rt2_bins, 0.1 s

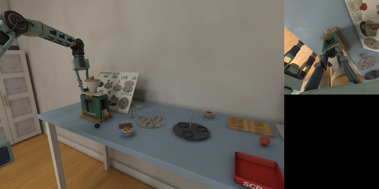R 581 73 189, -11 -23 -97, 91 -42 -1, 26. Base. Camera -81 -690 373, 86 45 -25, 46 -89 -2

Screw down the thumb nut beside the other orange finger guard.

0 129 128 128 128 128 88 227 128 128 128
